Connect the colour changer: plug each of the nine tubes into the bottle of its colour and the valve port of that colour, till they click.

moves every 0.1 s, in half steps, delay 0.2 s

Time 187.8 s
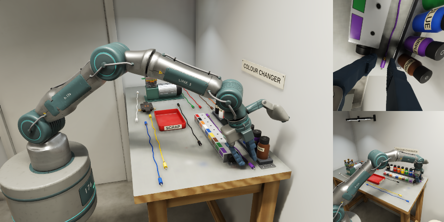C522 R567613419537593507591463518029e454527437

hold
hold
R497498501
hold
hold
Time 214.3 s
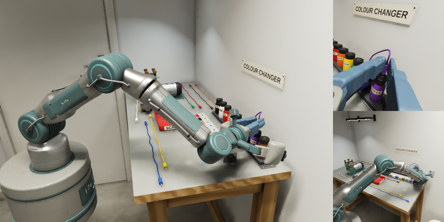C522 R578586437576502565565499424008e454533425

R497514501
R497518501
R499522502
R499522502
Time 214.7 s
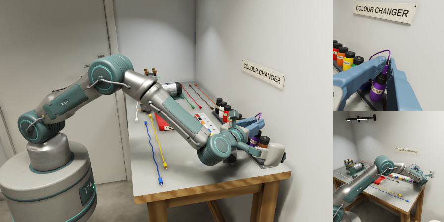C522 R578587437576501565565498424008e455534425

hold
hold
R499528502
R499536502
R499544502
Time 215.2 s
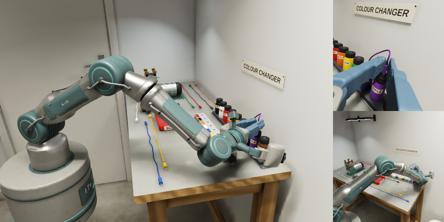C522 R578587437576501565565499424008e455535425

R499550502
R501550503
R501538503
R501522503
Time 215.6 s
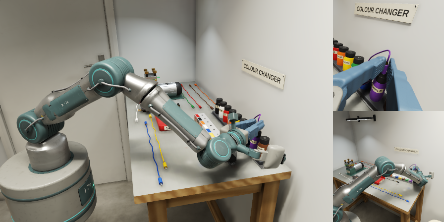C522 R578589437576499565565498424008e456536424

R499504502
R499496502
R499492502
hold
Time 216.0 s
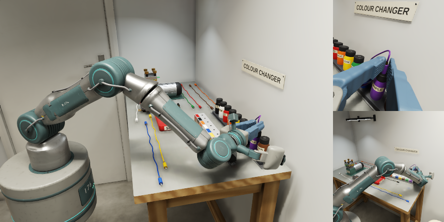C522 R578589437576501565565499424008e456536424

hold
R495494502
hold
hold
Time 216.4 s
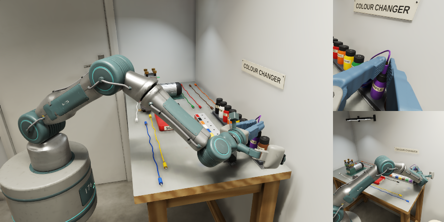C522 R578589437576502565565499424008e455534425

hold
R496494501500500500510
R496494501500500500507
hold
R497498503
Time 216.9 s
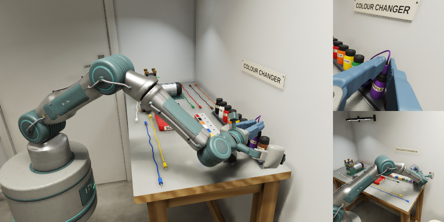C522 R578589437576502565565499424012e455534425

hold
hold
R486494491492500510500
R469488474484500520500
R438478448472500530500
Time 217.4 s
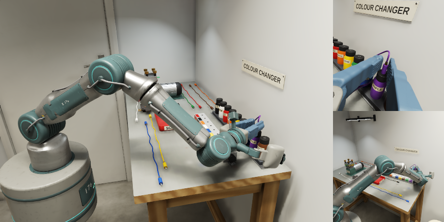C522 R577588437576502565565499424015e455534425

R417474429465500538500
R406464419464500540500
R407460422463500538515
R422466440456496520500
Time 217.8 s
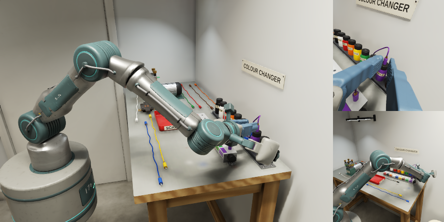C522 R567585427573527562565499424015e444521423

R434476459448490502500
R424496470444486497500
R404510471443484498500
R384522473446482502500
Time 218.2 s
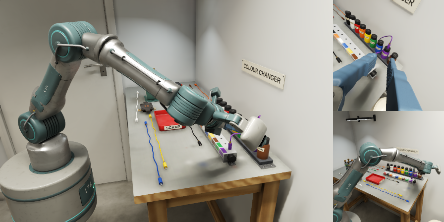C522 R549579413566557549568482429030e427505427

R377532475451482506500
R374542478456482510500
R375548480459480513500
R375554482461476514500
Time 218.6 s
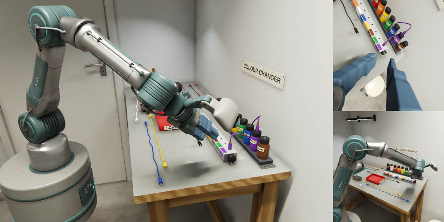C522 R528583408561571534575462446030e415497431

R378558483459474513500
R390562488458468515500
R405562491458462515500
R434558493461458514500
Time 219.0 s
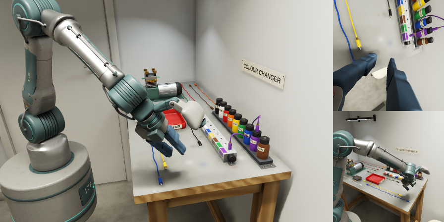C522 R503594404551583521584455470030e402491437

R459548496466460511500
R483534500476470508500
R495520502486484503500
R497508501495494502500
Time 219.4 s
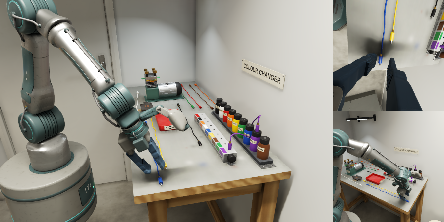C522 R489606402540591509591460507030e400490439

R497502501
hold
hold
hold
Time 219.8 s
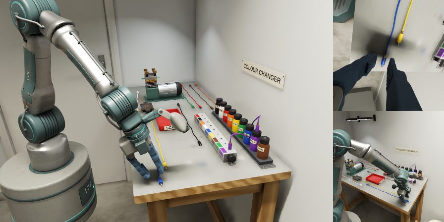C522 R488609402537593507591462516030e401491439

hold
hold
R499498502
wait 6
R502510507500498500481
R505522508
R507530509
R507528505
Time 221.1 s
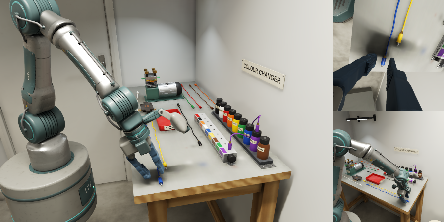C522 R488610403537593507591462517030e402491439

R503522503
R499516502
R499510502
R500510500498500499489
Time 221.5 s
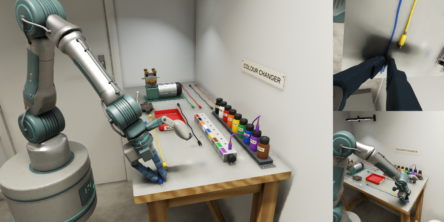C522 R490616404537593507591463517011e406493437

R499508502
R497510501500500500500
hold
hold
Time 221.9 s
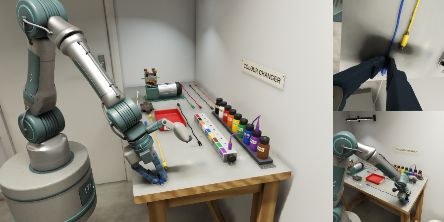C522 R490618404537593506591462517010e407493436

hold
hold
R499484504
R498452506504502501500
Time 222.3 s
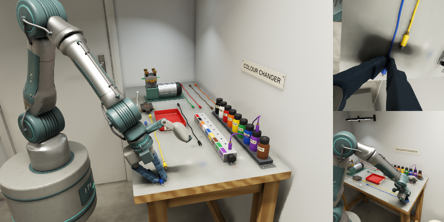C522 R490618404538592507591462517008e407493436

R500406511518508496500
R498378516533514491500
R501366520540518489500
R503364522542518490500
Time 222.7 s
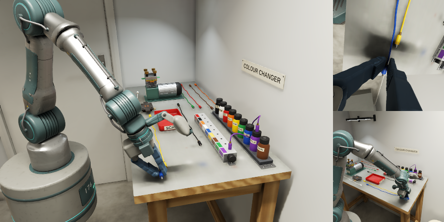C522 R490609405538592510591461513008e402491438

R504364525539516491500
R503364527538514490500
R503364527535512491500
R503364527533512491500
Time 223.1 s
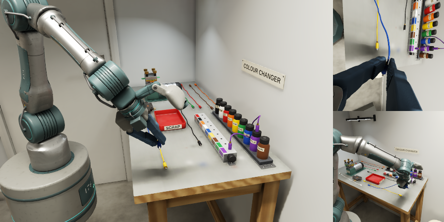C522 R491582409547583529588454489008e392488442

R506366530531512492500
R510368538531512492500
R523380549531512492500
R537398562528512493500
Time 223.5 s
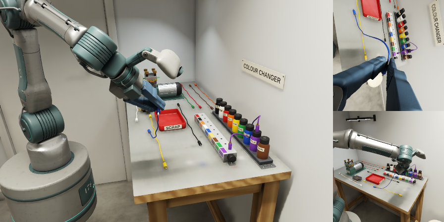C522 R492555414555572542584454471008e386487446

R557440578526510492500
R568484589526510492500
R573530586529512491500
R571556581529512491500
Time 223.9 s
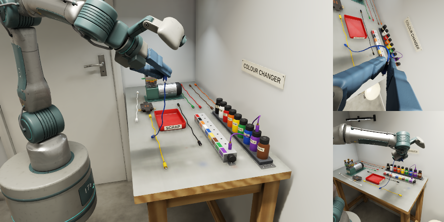C522 R502535428562559551578458454008e385486449

R567576573529512491500
R566586569531514492500
R564590564531514492500
R560592562531514492500
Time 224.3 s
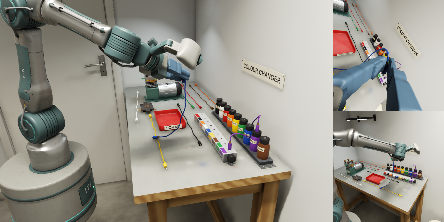C522 R515545442569547555572463441008e390487448

R561594560532514493500
R560596558535516491500
R560596556538518490500
R557598553539518491500
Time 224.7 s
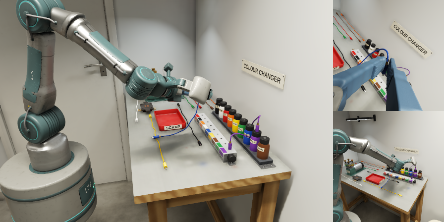C522 R529564455576530557564475428008e405491445

R552600549535518491500
R545596540531514492500
R530576528517508495500
R515550516
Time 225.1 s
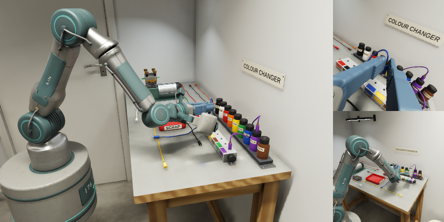C522 R541584466584510553554492416008e429502444

R504522506500502500500
hold
R499500502500500500500
hold
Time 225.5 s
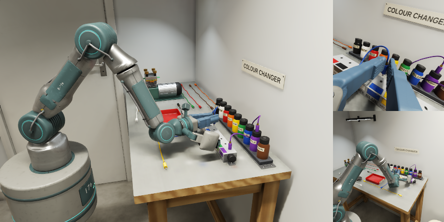C522 R546596470586504550550497414008e441512446

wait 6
R498496499
hold
hold
R498498499
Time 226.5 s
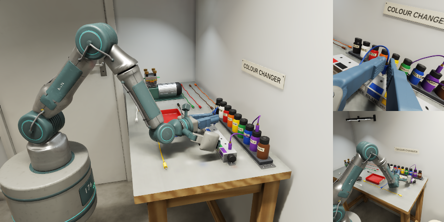C522 R546596470586505550550497414008e441512446

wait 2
R497506497
R497516497
R497518497
R498512499
R498508499
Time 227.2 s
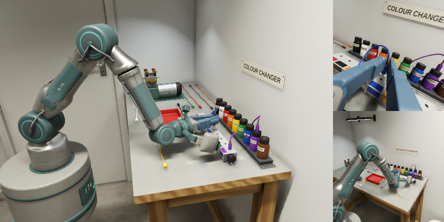C522 R546598469586505550550497414008e442513445

R498510499
R500510500
R499512502
R497518501
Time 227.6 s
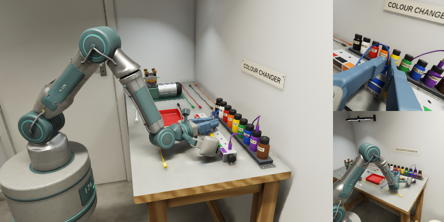C522 R546600469586504550550497414008e444515445

R498522499
hold
hold
hold
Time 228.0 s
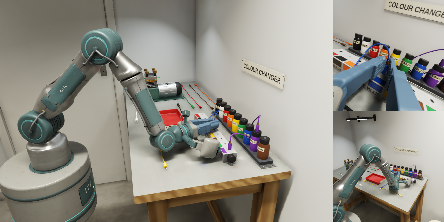C522 R546601469586503551551498414008e446516444

R498518499
R498522499
R498526499
R498526499
hold
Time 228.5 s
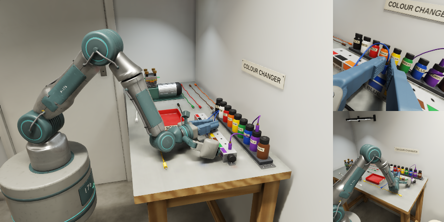C522 R546602469586503551551498414008e447517444

R500522500
R500512500
R498500499
R498494499
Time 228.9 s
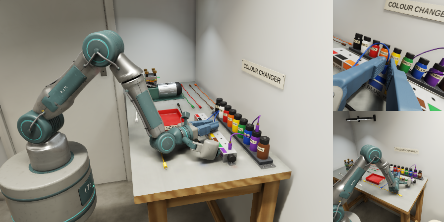C522 R546603469586502551551498414008e447518444

R498492499
R498490499
hold
hold
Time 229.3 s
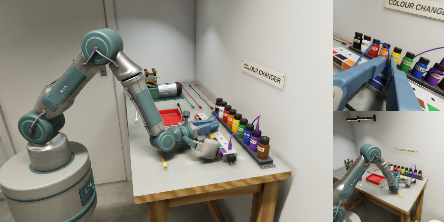C522 R546603469586505550551498414008e446516444

R496496501
hold
hold
hold
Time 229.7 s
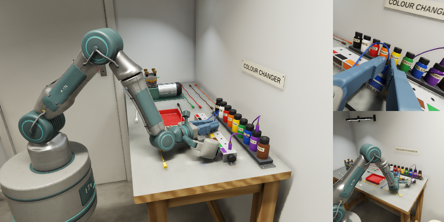C522 R546603469586505550550497414008e445516445

R498496499500500500510
R498496499500500500507
hold
R497500501
hold
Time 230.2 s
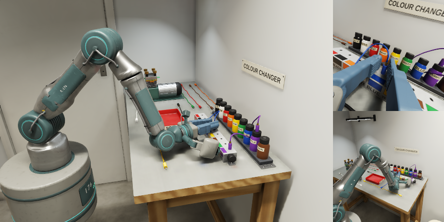C522 R546602469586504550550497414018e445516445

hold
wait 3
R479492488495500509500
R462484476489502517515
R447476470485508524500
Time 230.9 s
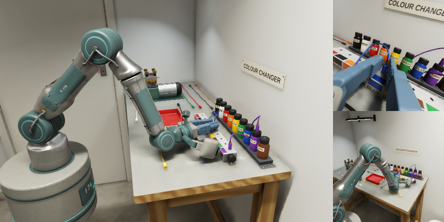C522 R546602469586505550550497414015e444514444

R444480478483516530500
R438484490480522537500
R429490497477526540500
R413494505475528544500
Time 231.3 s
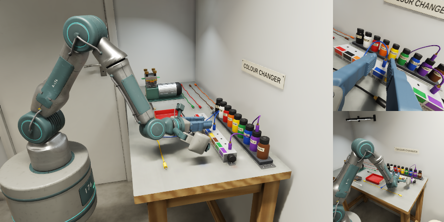C522 R537599464587523544546497411030e431504445

R403498509477526547500
R392500516472520547500
R388506521470514547500
R394510521469510544500
